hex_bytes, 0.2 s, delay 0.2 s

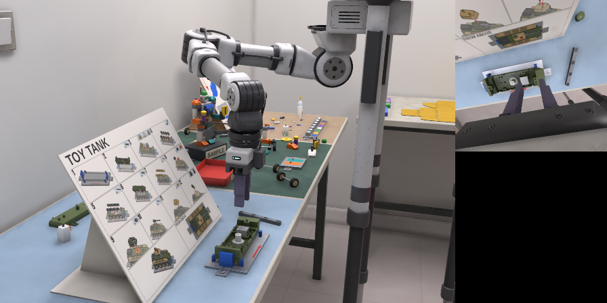R 34 421 1073, -2 100 0, 29 0 96, 32. Base. Camera 520, 0 28 96, 100 -1 0

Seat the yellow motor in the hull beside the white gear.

994A4B7C17F8825728B4E800800800
